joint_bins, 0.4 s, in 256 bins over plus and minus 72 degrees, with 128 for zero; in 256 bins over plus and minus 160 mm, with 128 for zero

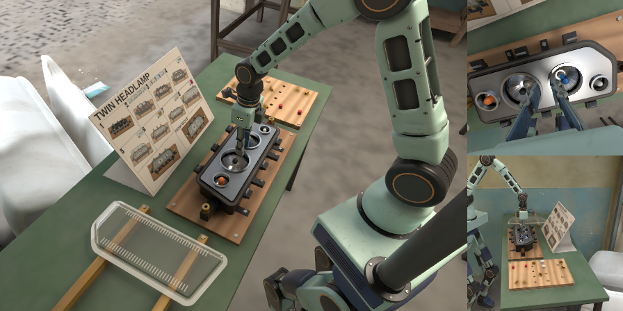R joints -20 29 1 114 -1 37 -13, 446 152 86, 0 -1 -100, 55 -83 1, 26. Torso joints 392. Base. Camera -92 542 765, 56 -37 -74, -49 -87 6

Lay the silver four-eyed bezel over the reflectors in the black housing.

128 130 128 128 128 126 128 34 128 128 128 128
